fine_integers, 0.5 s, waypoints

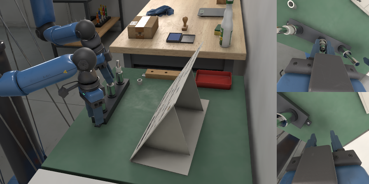R 380 -120 92, 0 0 -100, 75 -66 0, 46. L 361 104 120, 29 6 -96, 22 -98 0, 23. Base. Camera 743 -810 669, -23 81 -54, 97 24 -7
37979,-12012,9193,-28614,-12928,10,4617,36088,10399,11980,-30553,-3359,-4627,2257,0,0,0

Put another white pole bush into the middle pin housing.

37972,-12020,9240,-28613,-12927,10,4617,36123,10390,11093,-30556,-3356,-4633,3757,-7,1,-1
